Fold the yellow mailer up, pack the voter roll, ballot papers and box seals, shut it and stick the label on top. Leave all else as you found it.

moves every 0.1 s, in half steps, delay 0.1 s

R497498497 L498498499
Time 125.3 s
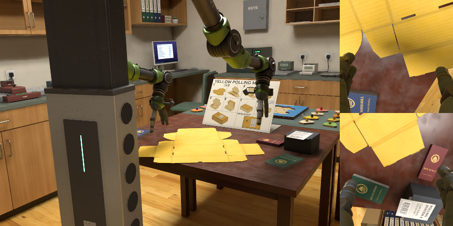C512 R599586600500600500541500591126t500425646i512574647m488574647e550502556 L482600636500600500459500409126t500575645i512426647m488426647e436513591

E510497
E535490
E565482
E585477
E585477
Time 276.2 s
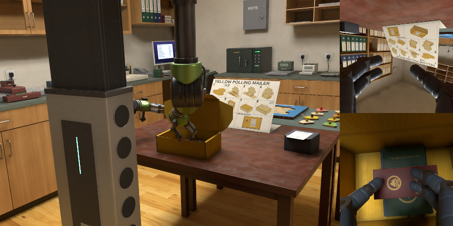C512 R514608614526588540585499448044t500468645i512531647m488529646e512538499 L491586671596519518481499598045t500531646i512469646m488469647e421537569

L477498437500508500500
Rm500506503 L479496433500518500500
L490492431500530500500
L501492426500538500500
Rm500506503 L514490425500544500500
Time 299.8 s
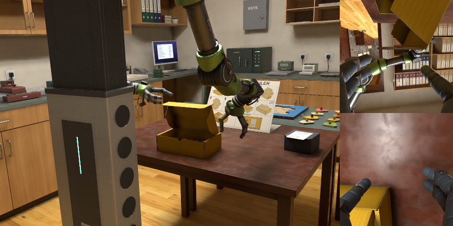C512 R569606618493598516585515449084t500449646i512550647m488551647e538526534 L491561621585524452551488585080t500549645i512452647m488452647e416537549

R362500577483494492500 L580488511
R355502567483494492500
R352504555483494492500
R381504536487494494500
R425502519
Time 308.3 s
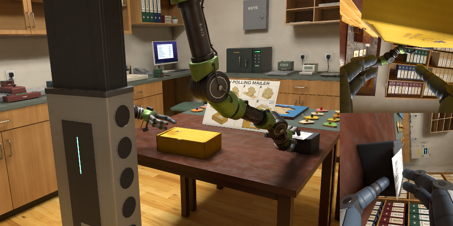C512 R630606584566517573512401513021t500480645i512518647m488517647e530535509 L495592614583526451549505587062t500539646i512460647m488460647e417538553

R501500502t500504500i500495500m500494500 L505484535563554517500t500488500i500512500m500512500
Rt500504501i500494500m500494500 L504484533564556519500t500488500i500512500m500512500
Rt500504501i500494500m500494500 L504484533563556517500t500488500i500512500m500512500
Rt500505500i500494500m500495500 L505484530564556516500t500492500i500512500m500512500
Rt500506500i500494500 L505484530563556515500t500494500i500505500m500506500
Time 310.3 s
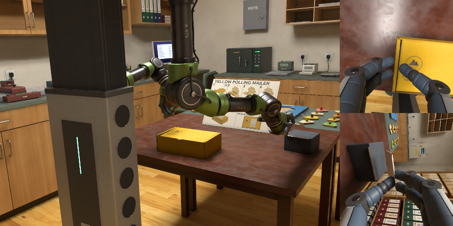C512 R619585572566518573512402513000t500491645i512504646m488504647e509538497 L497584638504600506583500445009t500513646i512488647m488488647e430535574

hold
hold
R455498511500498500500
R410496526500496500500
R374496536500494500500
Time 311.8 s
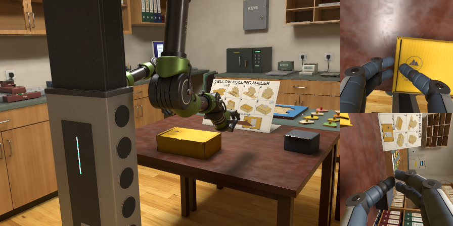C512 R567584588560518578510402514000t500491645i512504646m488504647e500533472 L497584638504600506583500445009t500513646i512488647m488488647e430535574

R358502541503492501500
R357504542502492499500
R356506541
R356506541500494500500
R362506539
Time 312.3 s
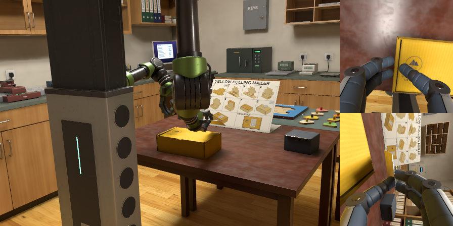C512 R539585597556517581510401514000t500491645i512504646m488504647e514534473 L497584638504600506583500445009t500513646i512488647m488488647e430535574

R397512527
R440520514 L501500494
R475524501498500501500 L528506478498500501500
R491524496496500505500 L557510455497500502500
R495526492486500511500 L581514440495500503500
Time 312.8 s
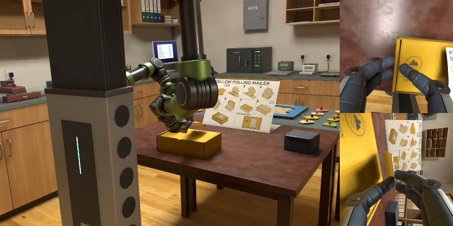C512 R518588603555517582509402515000t500491645i512504646m488504647e518536483 L497584637504600506583500445009t500513646i512488647m488488647e430535574

R495528489476500518500 L591518431495500503500
R493528488467500523500 L595520429495500503500
R490528485461498524500 L595520429495500503500
R490526487459498528500 L596518431495500503500
R491522489460498527500 L590522432495500503500
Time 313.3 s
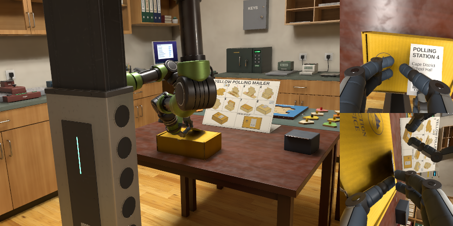C512 R517594601552536577520407530000t500491645i512504646m488504647e516536484 L515588625501600503583500444009t500513646i512488647m488488647e436534574

R494514494471500521500 L565540450
L535562469
R496502498 L511570484
L498564489
L495542492
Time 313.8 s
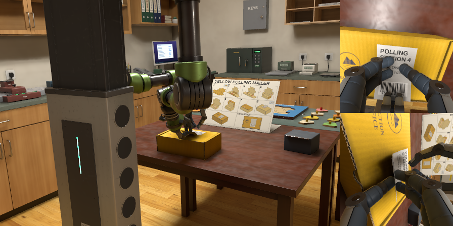C512 R516597600546556569531417546000t500491645i512504646m488504647e514537487 L527597616499600500583501445009t500513646i512488647m488488647e443533575

hold
hold
Lm500500501
hold
hold
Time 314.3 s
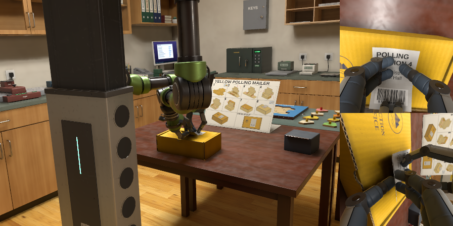C512 R515597600546556569531417546000t500491645i512504646m488504647e514537487 L527601615500600501583500444008t500513645i512488647m488488646e443533575

Rt500505498i500497499m500497499
Rt500499500i500499500m500499500
Rt500498500i500502500m500502500 Lm500500501
Rt500497500i500503500m500503500
Rt500497500i500505500m500505500
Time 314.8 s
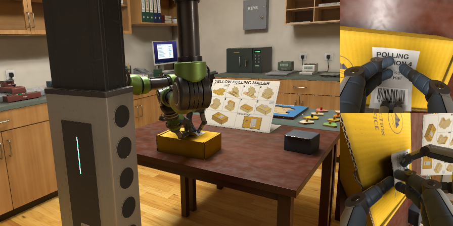C512 R515597600546556569531417546000t500489646i512504647m488504647e514537487 L527601615500600501583500444008t500513645i512488647m488488646e443533575

Rt500494499i500509500m500510500 Lm500500501
Rt500494499
Rt500495499i500506500
Rt500497499 Lm500500501
Li500501500
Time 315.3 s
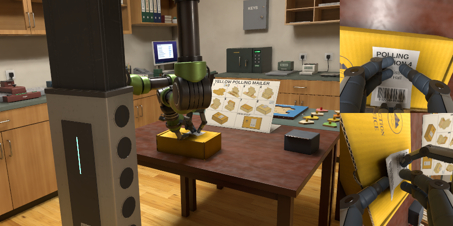C512 R516597600546556569531417546016t500481646i512513646m488514647e514537487 L527601615500600501583500444008t500513645i512488647m488488646e443533575

R497498495
R496498493t500501500
R494498490t500502500
R492498486t500503500
R490496485 Lt500501501
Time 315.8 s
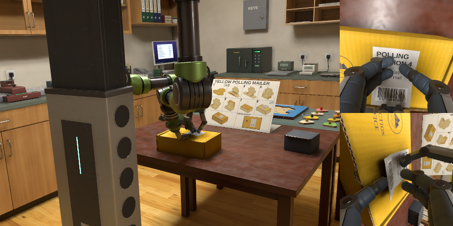C512 R515597600546556569531417546019t500479646i512515646m488515647e514537487 L527601615500600501583500444008t500513645i512488647m488488647e443533575

R489496483t500503499
R500498500t500503499 L499498498
Rt500504498
hold
Lt500502501
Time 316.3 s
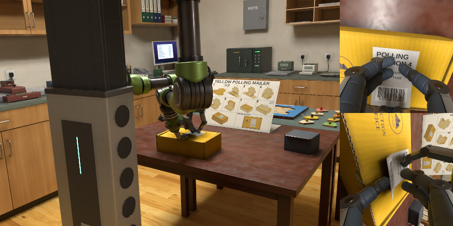C512 R515597599546556569531417546016t500481646i512515646m488515647e515537486 L527601615500600500583500444007t500512645i512489646m488488647e443533575

Li500499500
Rt500501500 Lm500500499
L499502498
R498498497 L499508498t500502500
R497498495 L499514498
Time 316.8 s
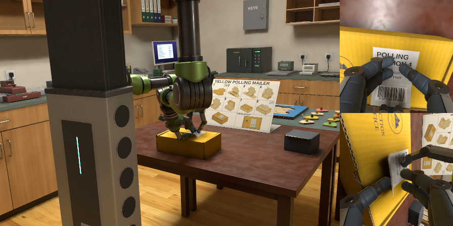C512 R515597600546556569531417546015t500483645i512515646m488515647e515537486 L527601615500600500583500444008t500513646i512488647m488488647e443533575

R495498492t500500501
R492498486
R487498480t500501500 L497512499t500503501
R483498473 Li500501501
R481496469t500502499 Lt500499500i500501500m500502500
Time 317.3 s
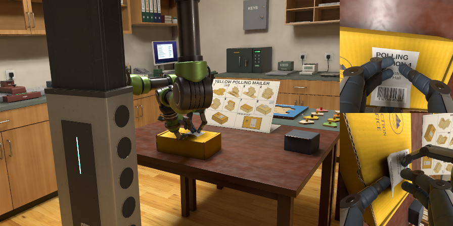C512 R514597599546556569531417546017t500481647i512515646m488515647e515537485 L527601615500600501583500445008t500512645i512488646m488488646e443533575

R482498471 Lt500496499i500503499m500504499
R487498480 Lt500493497i500505498m500505498
Lt500494498
Li500502500
Lt500500501i500499501m500499501
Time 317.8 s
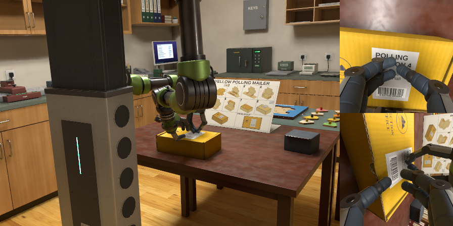C512 R511597593546556569531417546014t500484645i512515646m488515647e517536482 L527601615500600501583500444000t500508643i512491644m488493645e443533575

Lm500499501
hold
hold
Lt500502501i500498501m500498501
R497500499 Lt500503501i500497501m500497501
R494500499 Lt500504502i500497502
Li500496502
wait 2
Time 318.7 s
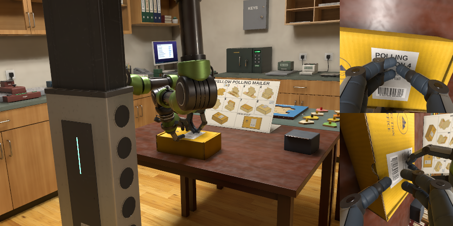C512 R511597593546556569531417546014t500484645i512515646m488515647e517536482 L527601615500600500583500444000t500508643i512492644m488492645e443533575

R498498497
R489494483 L494504501t500505502i500495502m500496502
R482486467 L491498501t500511502i500489502m500490502
R483476450 L486498492t500517502i500484502m500484502
R491466437 L480498479t500517502i500484502m500484501
R510460433 L475500468t500514501i500487501m500486500
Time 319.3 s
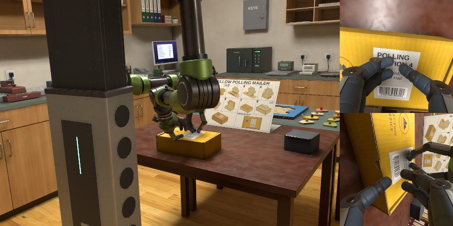C512 R509596590546556569531417546014t500484645i512515646m488515647e519535479 L527601615500600500583500444008t500513644i512487645m488488646e442533575

R525456435 L474500462t500510501i500490501m500490500
R544458442 L474502462t500507500i500492500m500497500
R557462452 L477502467m500501500
R566466459 L482506476t500497500i500502500
R569468464 L488510484t500492499i500507499m500504499
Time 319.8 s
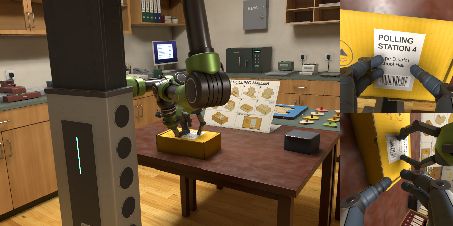C512 R514587577546556569531417547014t500484645i512515646m488515647e523531467 L522601609500600501583500445043t500531645i512470646m488472646e437535570

R570468465 L491506489t500488498i500510499m500506499
R567470468 L490500487
R551478475 L486498481m500504499
L480498472t500499500i500501500m500501500
R510494494 L477498467t500507502i500494501m500495501
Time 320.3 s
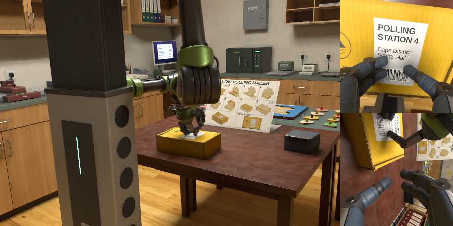C512 R528582571546556569531417547014t500484645i512515646m488515647e516527455 L520601606500600500583501444024t500520644i512479645m488479645e434536568

L475500468i500494501
L482502476m500496501
L488508484
Lt500502500
hold
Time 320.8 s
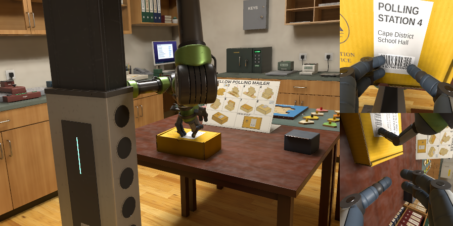C512 R529581570546556569531417546014t500484645i512515646m488515647e515526454 L517601601500600501583500445035t500526645i512474646m488474646e430537565

hold
Lt500503501i500500501
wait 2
R511490488t500492500i500509500m500509500 L498492497t500508501i500495501m500495500
R526482477t500483500i500517500m500517500 L494472499500500500500t500509501i500494501
R535474466t500478500i500522500m500522500 L486440504505500497500i500493501m500496500
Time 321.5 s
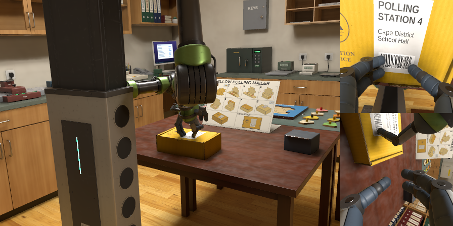C512 R530580569546556569531417546021t500480645i512519646m488519647e515526454 L516601601500600501583500444040t500530646i512473647m488472647e429537564

R538472462t500484500 L470414512509500492500t500501500i500498500
R538470462 L440416525514500489500t500498499
R538470462 L414430540516500488500t500497499i500501499
R538472462 L394448552517500489500
R537472465 L385458558517500489500t500499500i500501500
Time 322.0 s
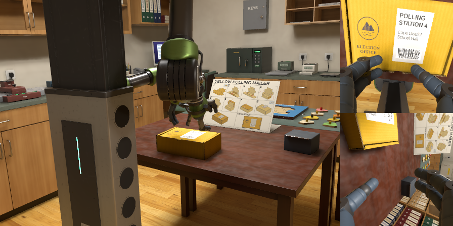C512 R538575562546556569531417546059t500461646i512538646m488538647e504522448 L507587606506600508583499444045t500532645i512469647m488470647e422537560

R526480474 L382462560520500490500
L382464560520500490500
L383464559520500490500
L383466559517500489500
R501500497 L383466559517500489500
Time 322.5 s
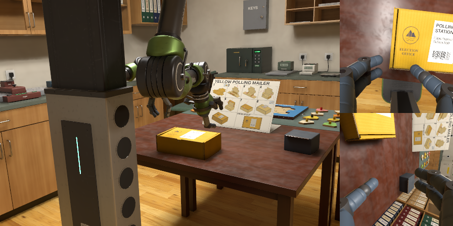C512 R542572559546556569531417546060t500461646i512538646m488538647e494520447 L487580617513597519583500444045t500531645i512470647m488470647e412537549

L389468556517500489500
L418476539
L453486522508500497500
hold
hold
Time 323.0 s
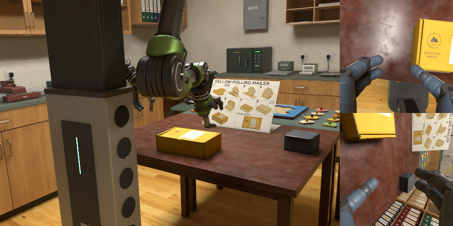C512 R542572558546556569531417546060t500461646i512538646m488538647e494520447 L468575626520594528583499444045t500531645i512470647m488470647e412536541

hold
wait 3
R500500500 L501500502
R502500499
hold
hold
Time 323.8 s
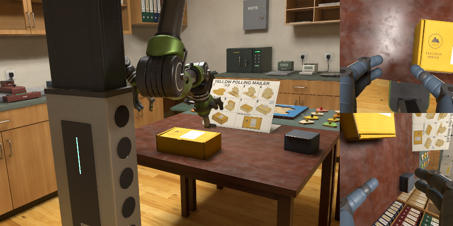C512 R542572558546556569531417546060t500461646i512538646m488538647e494520447 L468575627519594528583500444045t500531645i512470647m488470647e412536541

hold
hold
hold
hold
hold
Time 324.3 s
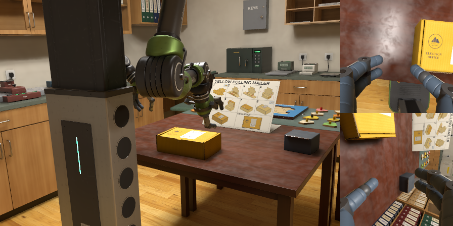C512 R542572558546556569531417546060t500461646i512538646m488538647e493520447 L468575627519594528583500444045t500531645i512470647m488470647e412536542

hold
hold
hold
hold
hold
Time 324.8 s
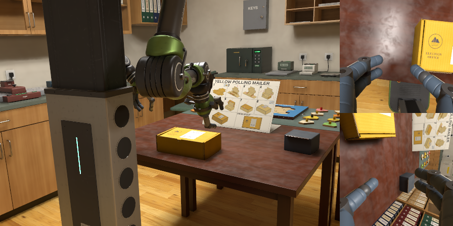C512 R542572558546556569531417546060t500461646i512538646m488538647e493520447 L468575627519594528583500444045t500531645i512470647m488470647e412536542

done
